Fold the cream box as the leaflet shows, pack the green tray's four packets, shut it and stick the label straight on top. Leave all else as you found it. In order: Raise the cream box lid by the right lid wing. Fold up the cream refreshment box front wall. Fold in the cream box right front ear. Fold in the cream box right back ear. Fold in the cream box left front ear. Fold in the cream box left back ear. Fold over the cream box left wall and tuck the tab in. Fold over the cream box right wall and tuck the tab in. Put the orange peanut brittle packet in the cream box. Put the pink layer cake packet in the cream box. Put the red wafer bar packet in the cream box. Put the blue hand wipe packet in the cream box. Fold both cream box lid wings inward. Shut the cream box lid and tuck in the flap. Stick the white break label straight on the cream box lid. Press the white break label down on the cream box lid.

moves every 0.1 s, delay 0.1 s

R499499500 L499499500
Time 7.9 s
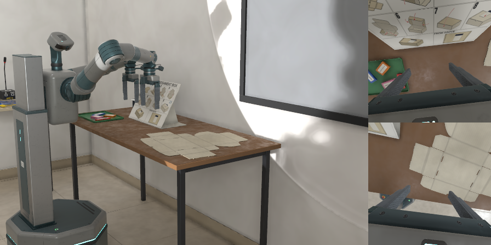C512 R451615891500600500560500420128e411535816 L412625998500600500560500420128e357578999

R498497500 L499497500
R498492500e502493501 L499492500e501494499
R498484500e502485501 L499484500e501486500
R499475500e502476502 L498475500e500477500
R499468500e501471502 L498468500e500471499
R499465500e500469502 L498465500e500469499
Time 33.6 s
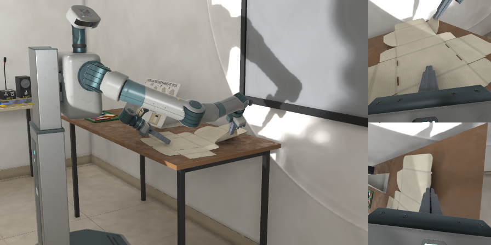C512 R558645865492573568547563438002e506598760 L478659866581557515519500402000e423602938

R486470489521495486500e485521453
R484471489521494486500
R483474489521493486500
R482475488520492486500
R480477488519492486500
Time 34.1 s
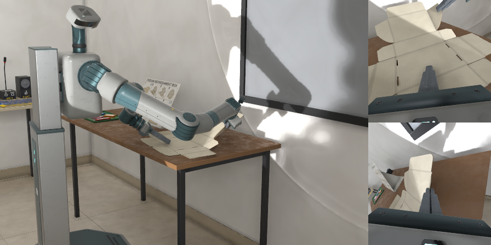C512 R553634860500551586564566461002e499607739 L478659866581557515519500402000e423602938

R479478488519491486500
R478480488519490486500
R477481488518489486500
R476483488518489485500
R475484488517488484500
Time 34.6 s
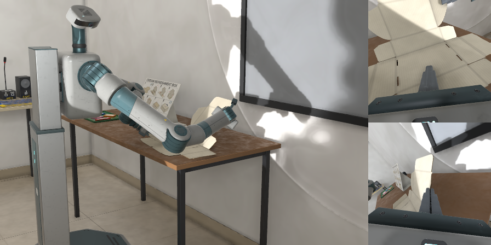C512 R546626855498527596580558485002e490618730 L478659866581557515519500402000e423602938

R475486488516488484500
R474486488516487484500
R473488487515487483500
R473490487515486483500
R472492488514486482500
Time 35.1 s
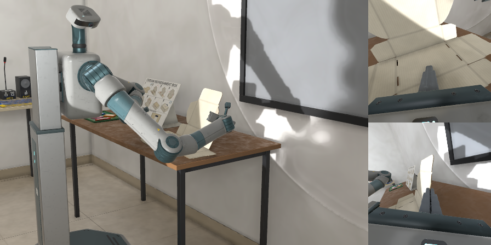C512 R537621850488506599592538509002e481629729 L478659866581557515519500402000e423602938

R472493488513486482500e495510511
R472494488512486482500
R472496488511485481500
R472498488510485481500
R472499489510485480500
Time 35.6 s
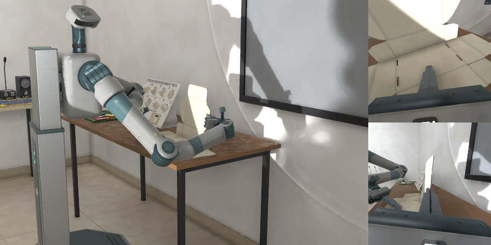C512 R527619844471494595595510530002e477634732 L478659866581557515519500402000e423602938

R471500489509485480500
R471502489508485479500
R471503489507485479500
R472505490506486479500
R472506490505486479500
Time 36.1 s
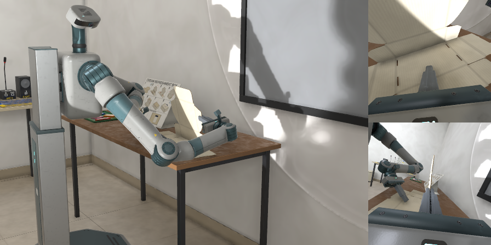C512 R517619839452493588586478545002e477635736 L478659866581557515519500402000e423602938

R472508491505486478500e508494503
R472509491504486478500
R473510492503487477500
R473512492503488477500
R474513492503488477500
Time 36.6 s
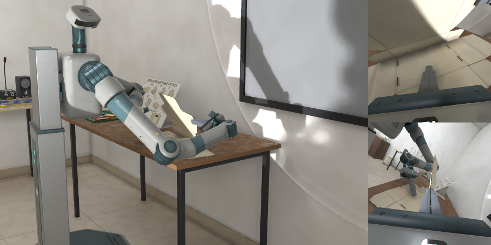C512 R507623834438505578566450556002e479634736 L478659866581557515519500402000e423602938

R474515492503489477500
R476515493502489478500
R482512495501492484500
hold
hold
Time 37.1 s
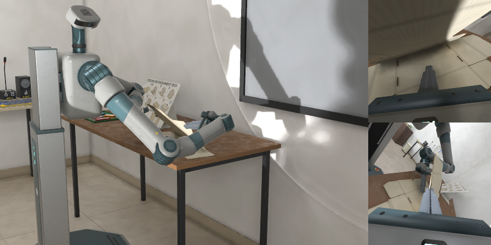C512 R499628831432521570542432561002e479633734 L478659866581557515519500402000e423602938

hold
hold
R499500500500498501540
R500499500500499502540
R502498500500502508540
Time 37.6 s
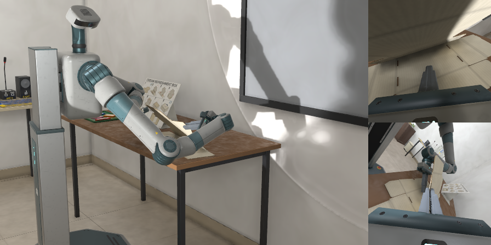C512 R499629831432522570540432561020e479633733 L478659866581557515519500402000e423602938

R506495501499506515500
R518487507498509520500
R533477515498511523500
R548473523498512523500e518489525
R556475529498512523500e522485531
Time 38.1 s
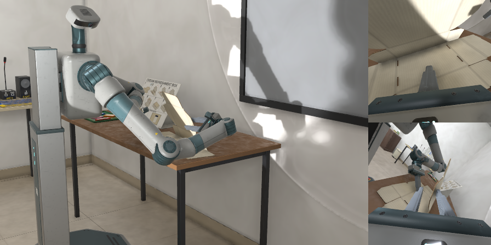C512 R506624833435509576560444557044e479634735 L478659866581557515519500402000e423602938

R560482531497513522500
R560489531496513522500
R556497529495514522500
R551502524493514520500 L499507501499501503500
R550500510488512511500 L499503501494501507500
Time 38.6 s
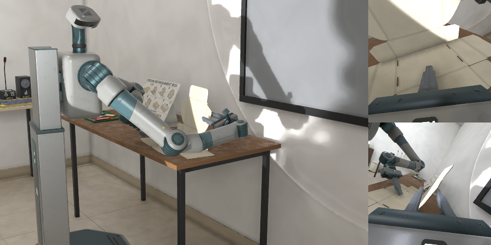C512 R529619845449494586583469547044e487628748 L478659866581557515519500402000e423602938

R551494493483509502500 L500498502488502512500
R545490478480506495500 L501493503483502515500e485468529
R532492469478505492504 L503488503481502515500
R505498468478504491500e507477458 L506486503481502514500
R478504470478504491506 L508488503481502514500
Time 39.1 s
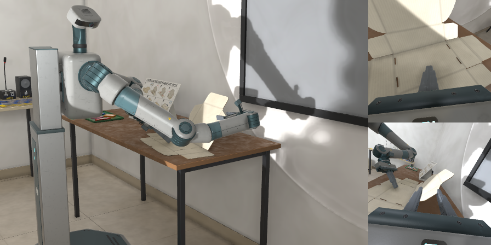C512 R547618840459514590588481543048e496616748 L479657867571570502518485403000e419594946

R456510473478503491500 L511492505480502514500
R446513474478503491506 L513496505480502514500
R441514474478503491500 L514498507479502514500e482472519
R440515474478503491506 L515500507479502514500e486474515
R440515475478502491500 L515499507479502514500e491473511
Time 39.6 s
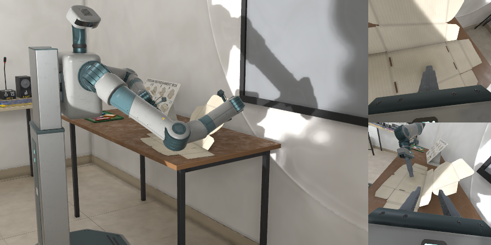C512 R530622829467546582588483544066e490614723 L484656869555581480521464409000e412582956

R439516477478502491500 L515500506480502514500
R439518484478502491500 L515500507480501514500
R438520493478502491500 L516500507480501514500e502486501
R439522502478502491500 L516500508480501514500e501502499
R439522508477502491500 L516500507480501514500
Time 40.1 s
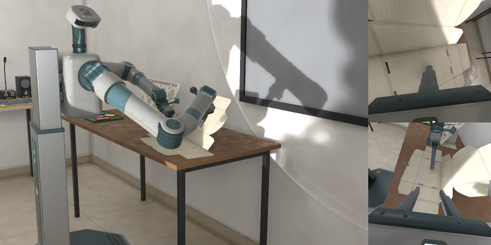C512 R506629822478573565588486546066e485608707 L490656872538582457528445421000e409573959

R439524511477503492500 L512504504484501510500
R440523512477503492500 L506509501
R443525515478503491500 L501513499495500502500
R446526520478503491500 L499514499
R452529528478503491500e525509589 L499511500
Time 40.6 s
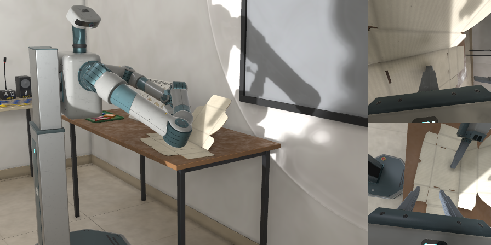C512 R482640827490592539588490546066e491610720 L494659873529577443534436431000e409579958

R457532534477503491500e527495599
R462534538477503491500e527480604
R466535539477502491500e522472607
R475526529483502492500e514475583
R486515516490501495500
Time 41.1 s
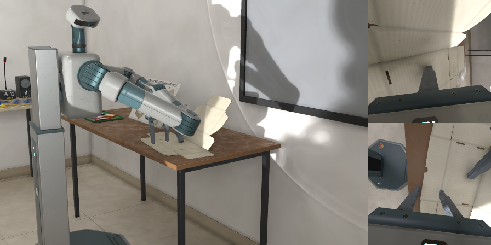C512 R466653841503600509589493545066e501608758 L494660873529576442534435432000e409580958

hold
hold
R499500499
hold
R499503501
R498510502500501501500e501496501
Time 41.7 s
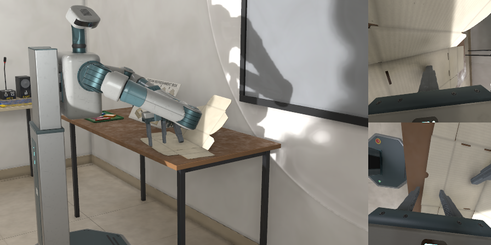C512 R463655844507600503589493545066e502604771 L494660873529576442534435432000e409581958

R498516503500502500500e503493501
R500517503500502500500e502495500
R503513503e501498499
R507507503
R510503504
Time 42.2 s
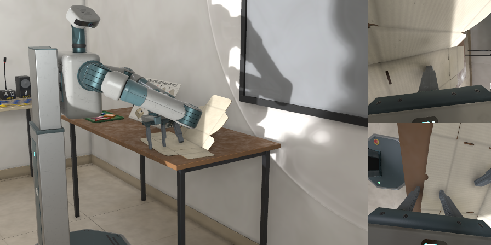C512 R463661845506600503590493543066e503603771 L494660873529576442534435432000e409581958

R511500505
R511499505
R508498503
R506497502
R504496502
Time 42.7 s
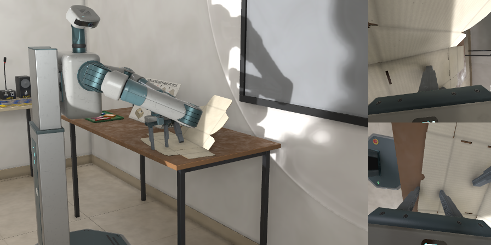C512 R466661846505600502590494543067e503602771 L494660873530576442534435432000e409580958

R503494502
R502492501
R502489502
R503485502
R506481503
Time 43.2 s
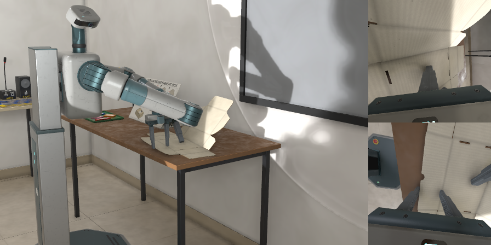C512 R467659846506600502590494543067e504601771 L495660874530576442534435432000e409580958

R509476505
R514472507e511469503
R520469510e513460504
R528469514
R537474518
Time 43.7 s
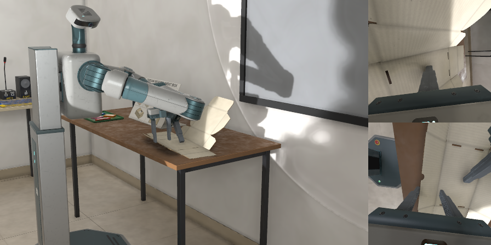C512 R470651848505600502590494544067e507593773 L495660874530576442534435432000e409580958

R544483521
R550495524
R550508523
R546520521
R539531517
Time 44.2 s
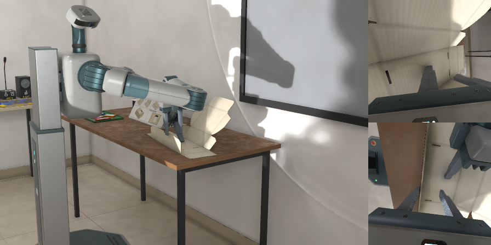C512 R486645856504600502590495543067e509584774 L495660874530576442534435432000e409580958

R528537512
R518532507
R510523503
R507517501501501498500
R502505498502503498500
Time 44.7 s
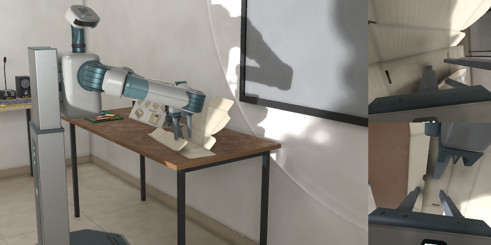C512 R496653861503600502590496544067e508588776 L495660874531576443534435432000e409580958

R495493494504507498500
R485479488505510499500
R474471482506513501500
R466470477507516503500
R465475477507518505500
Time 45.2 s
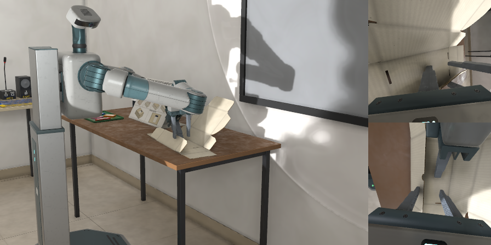C512 R493649858502600506594496535066e508587772 L495660874530576442534435432000e409580958

R472480481507517506500
R480484486506514506500
R487486490505513506500e500500483
R485487489504513506500e500499484
R475485484505516507500
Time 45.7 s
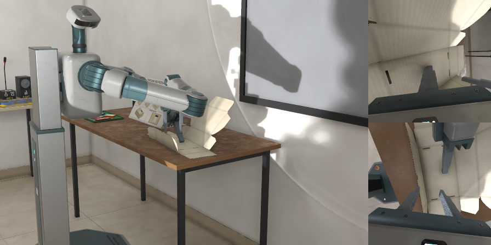C512 R483641851498599515599500514066e509588762 L495660874530576442534435432000e409580958

R467489476506518509460
R467501464506520510460
R474509460505518510460
R484511469503512507473
R492506484502506504500
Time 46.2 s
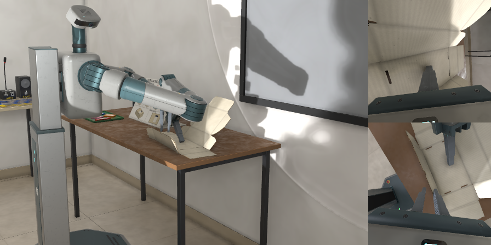C512 R472639841492597523599511489017e507592748 L495660874530576442534435432000e409580958

hold
R499500499
hold
hold
hold
hold
